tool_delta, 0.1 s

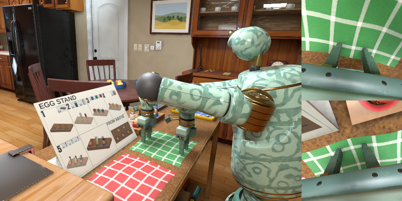R -4 459 915, 0 100 0, 52 0 86, 45. L 170 459 810, 0 100 0, 51 0 86, 45. Base. Camera 1252, 1 28 96, 100 -4 0

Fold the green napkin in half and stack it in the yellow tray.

R500500502500499500500 L500500502500500500501 B500500500
